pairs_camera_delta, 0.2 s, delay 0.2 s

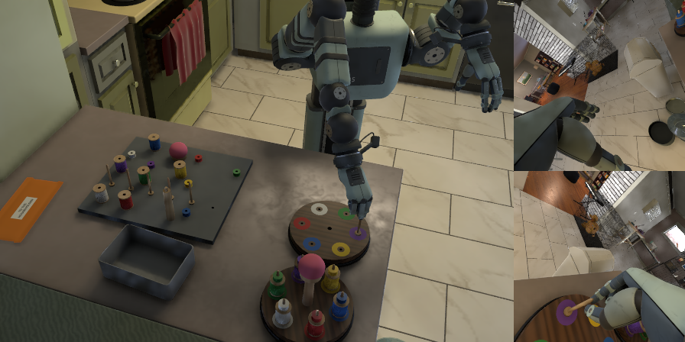R 236 97 1129, 6 78 62, 23 59 -77, 0, tips 13 30 103, 13 48 106, 5 37 60, -8 34 53. L 511 -175 1161, -1 76 66, -38 -61 70, 81, tips 13 10 103, 18 -89 104, 3 -89 105, -11 -90 102. Base. Camera 910, 0 -75 -66

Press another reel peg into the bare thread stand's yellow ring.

R: position x=-82 y=-37 z=-2 rotation rx=+0.0 ry=+4.6 rz=+4.1 grip=+8 thumb thumb_x=+0 thumb_y=-6 thumb_z=+1 index index_x=-1 index_y=+7 index_z=-1 middle middle_x=+0 middle_y=+0 middle_z=+2 ring ring_x=+0 ring_y=+0 ring_z=+2 | L: position x=+0 y=+1 z=+0 rotation rx=+0.1 ry=+0.0 rz=+0.0 | base forward=+0 left=+0 turn_left=+0.0
